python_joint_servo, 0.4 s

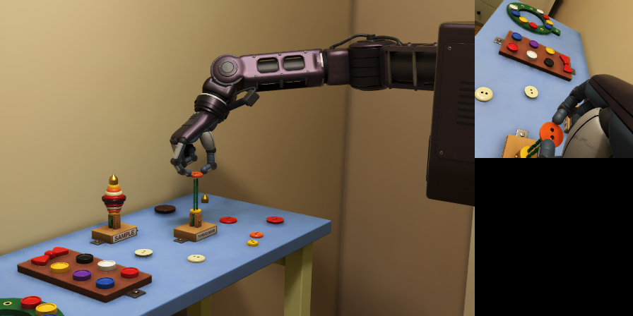R joints 87 31 -94 65 122 -60 -41, 577 -67 110, -17 7 -98, 38 93 0, 11, tips 15 22 91, 14 55 92, 5 38 53, -8 34 48, -18 34 43. Torso joints 529. Camera -170 938 424, 54 -82 -22, -83 -55 2
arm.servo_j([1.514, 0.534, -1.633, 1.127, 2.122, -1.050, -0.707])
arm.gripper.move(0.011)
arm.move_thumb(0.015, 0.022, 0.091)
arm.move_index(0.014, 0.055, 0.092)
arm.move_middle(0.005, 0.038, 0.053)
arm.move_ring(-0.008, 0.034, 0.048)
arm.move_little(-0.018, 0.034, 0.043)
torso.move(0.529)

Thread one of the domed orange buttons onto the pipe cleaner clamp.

arm.servo_j([1.485, 0.519, -1.624, 1.094, 2.123, -1.057, -0.752])
arm.gripper.move(0.000)
arm.move_thumb(0.015, 0.027, 0.088)
arm.move_index(0.015, 0.049, 0.089)
